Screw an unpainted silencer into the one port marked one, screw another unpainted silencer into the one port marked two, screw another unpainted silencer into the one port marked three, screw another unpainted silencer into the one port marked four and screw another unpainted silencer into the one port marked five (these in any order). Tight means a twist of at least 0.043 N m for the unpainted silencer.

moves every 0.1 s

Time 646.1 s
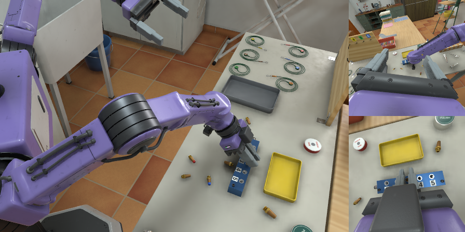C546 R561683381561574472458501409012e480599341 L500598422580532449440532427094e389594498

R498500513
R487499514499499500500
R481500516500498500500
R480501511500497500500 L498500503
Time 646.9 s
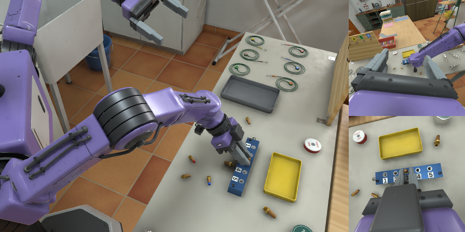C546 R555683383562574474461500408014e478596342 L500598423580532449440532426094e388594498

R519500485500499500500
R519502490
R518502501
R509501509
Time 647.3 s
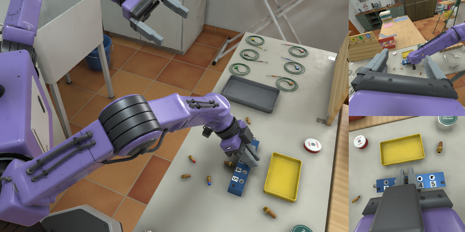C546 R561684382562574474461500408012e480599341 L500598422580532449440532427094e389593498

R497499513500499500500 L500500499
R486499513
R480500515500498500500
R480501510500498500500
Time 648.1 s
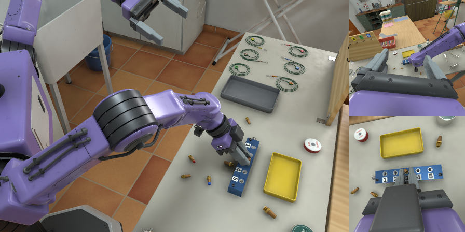C546 R555684383563574477465500406014e479596341 L500598423580532449440532426094e388594498

R519501485500499500500
R519502488
R515502494
R509502499
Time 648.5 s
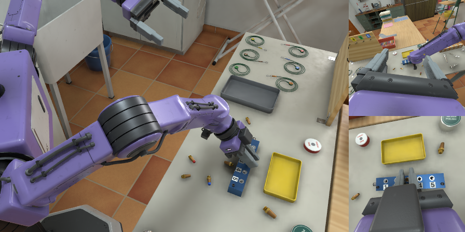C546 R560684382563574478466501406014e480598339 L500598422580532449440532427094e389593498

L500500498
L500500500
L500500502
hold
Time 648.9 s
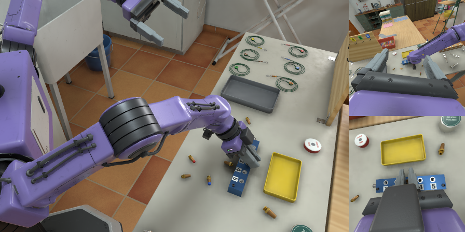C546 R561684381563574477465500406012e481599339 L500598422580532449440532427094e389593498

R500500500
R500499501
R501500505
R502500510
R496499510500499500500
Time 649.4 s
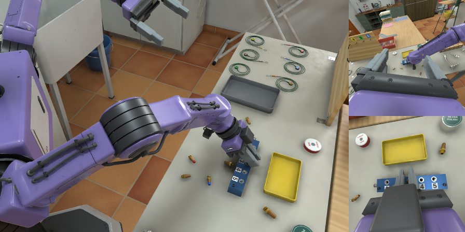C546 R561684383563574476465500406014e481600341 L500598422580532449440532427094e389594498

R489498511500498500500
R482499513501497500500
R479500513501497500500
R480501504501497501507e494487498 L498500503
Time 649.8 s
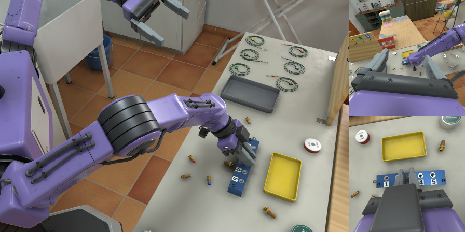C546 R557684384563574477467499406015e479598341 L501598421580532449440532427094e389594498

R486500493
R499499487501498500500
R510499485500498500500
R518500487500498500500
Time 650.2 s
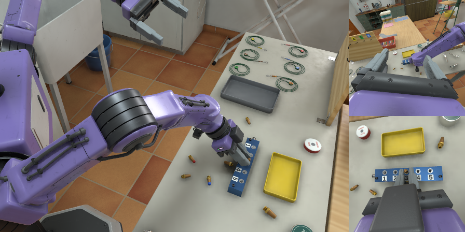C546 R555684383564574480470500405015e479594339 L500598423580532449440532426094e388593498

R521501488500498500500
R519502497
R514502507
R502500511499500500500
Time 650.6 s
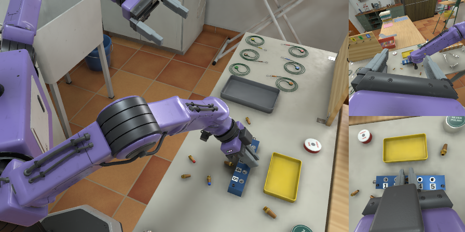C546 R561684382564574482472501404012e481597338 L500598422580532449440532427094e389593498

R490498513499498500500
R481499513499497500500 L499500503
R479500511500496500503
R488500505
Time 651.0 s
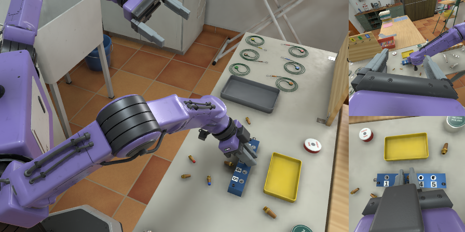C546 R558684384565574482474500404018e479596340 L501598421580532449440532427094e389593498

R498500497
R506499494
R507499494
R504500495
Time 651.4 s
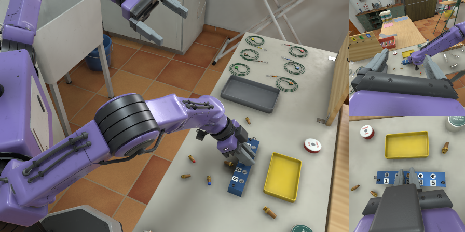C546 R558684384565574483475500403017e480596338 L500598423580532449440532426094e388593498

L500499499
R499499499
hold
hold
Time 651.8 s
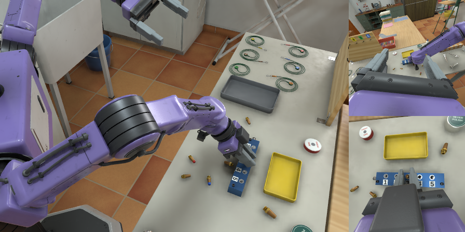C546 R558684383565574483475500403017e480596338 L500598422580532449440532427094e389593498

R501501501500490500500
R500501502500480500500
R500500502500473500500
R499500502500470500500 L500500499
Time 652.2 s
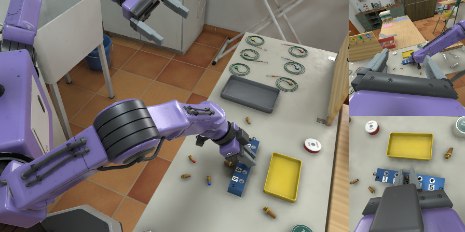C546 R558684384567574495492500400017e480594332 L500598422580532449440532427094e389593498

R499500503500470500500
R499500503500470500500
R499501503501470500500
R499503502501472500500
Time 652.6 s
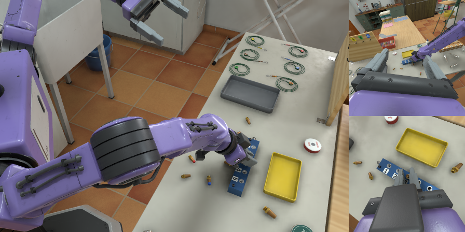C546 R558684385564574518527500404017e481593322 L500598422580532449440532427094e389593498

R499503501501480500500
R500502500500489500483
hold
hold
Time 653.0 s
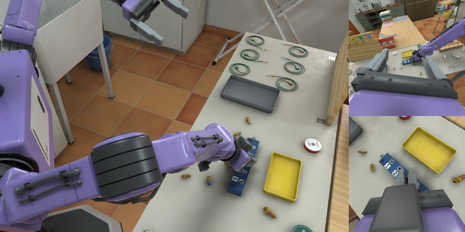C546 R558685385560574530544500410011e482594317 L500598422580532449440532427094e389593498

hold
R500500500500501500500
R501500500500507500500
R501500499500514500500
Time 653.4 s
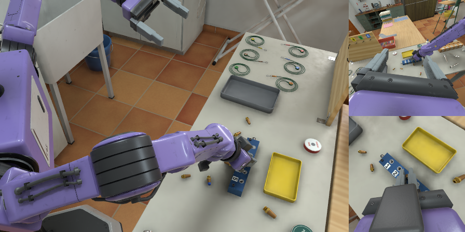C546 R558685385561574529543500410011e482594317 L500598422580532449440532427094e389593498

R501500499500519500500
R501500498500521500500
R501500498501521500500
R500500498501520500500
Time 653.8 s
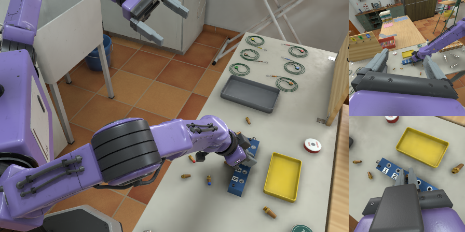C546 R558685384565574514521500402012e481594324 L500598422580532449440532427094e389593498

R500500499501514500500
hold
hold
R500500500500501500500
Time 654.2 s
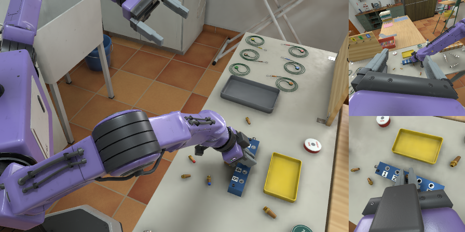C546 R558685384567574507510500400012e481594327 L500598422580532449440532427094e389593498

hold
hold
R500500500500500500510
R500500500500500500505
hold
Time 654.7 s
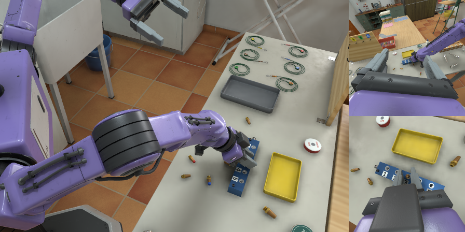C546 R558685384567574506509500400022e481594327 L500598422580532449440532427094e389593498

hold
hold
hold
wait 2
R499498499
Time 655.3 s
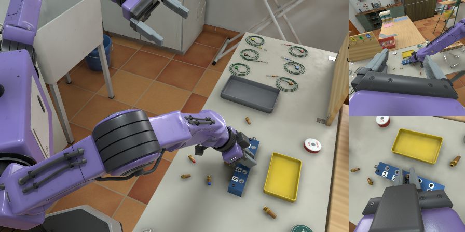C546 R558685384567574506509500400017e481594327 L500598422580532449440532427094e389593498

R497493499
R489490498500500501500
R478489497500499503500
R464493494499498506500
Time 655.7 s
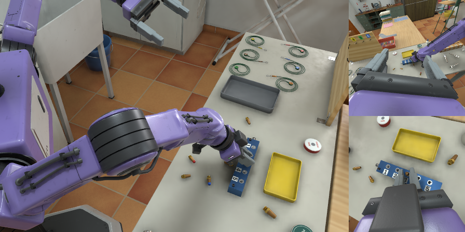C546 R555682384566575506509500400017e479591326 L500598422580532449440532427094e389593498

R451498492499498509500
R442503491499497511509
R438506489498497512500
R436508489498496512500
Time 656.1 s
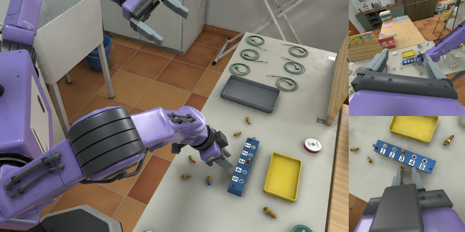C546 R537682381557582508513500401026e475585319 L500598422580532449440532427094e389593498

R436510489498496512500
R441511490498497511500
R449511491498497510500
R462511493498498508500
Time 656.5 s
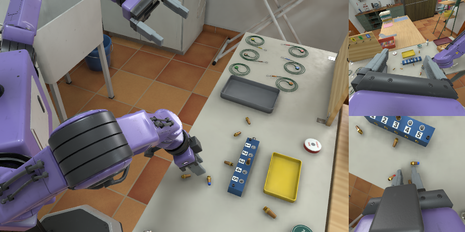C546 R517686378547588508517500401026e471581314 L500598422580532449440532427094e389593498

R475509496499499506500
R486507498
hold
hold
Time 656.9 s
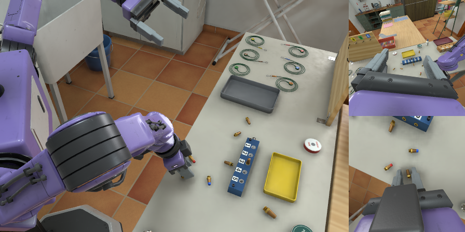C546 R511688377542590508517500402026e471581313 L500598422580532449440532427094e389593498

hold
hold
R502505500500497500494
R504509501500495500500
R506512501500493500500
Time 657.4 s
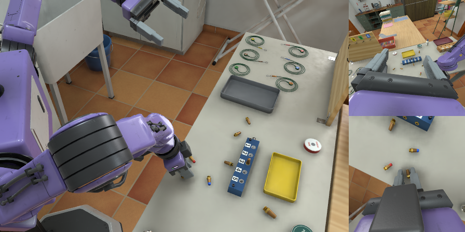C546 R511689377542591509520500402020e472582313 L500598422580532449440532427094e389593498

R506512501500494500500
R504510500500496500500
R502508500500498500500
hold
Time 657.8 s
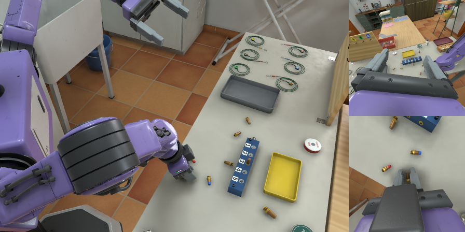C546 R513693377541591511525500403020e474584314 L500598422580532449440532427094e389593498

R500503500
hold
hold
hold
R500502500500500500493
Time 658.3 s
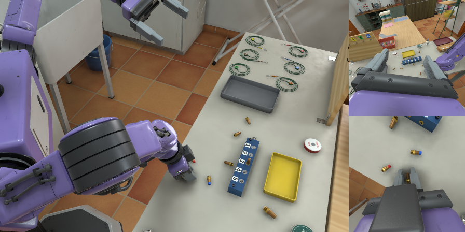C546 R513693377541590511526500403020e474584314 L500598422580532449440532427094e389593498

hold
R500502501500500500494
hold
R500502501500500501496
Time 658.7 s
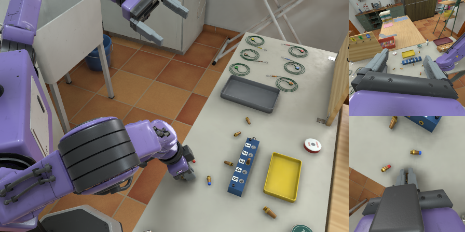C546 R513693377541590511525500403010e474584314 L500598422580532449440532427094e389593498

hold
R500502500500500501497
R500502500500500500497
R500502500500500500497
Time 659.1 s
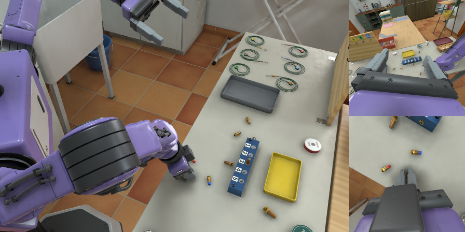C546 R513693377541591511526500403009e474584314 L500598422580532449440532427094e389593498

R500502500500500500497
R500502500500500500497
R500502500500500500497
R500502500500500500497
R500501500500500500497
R500498500500502500497
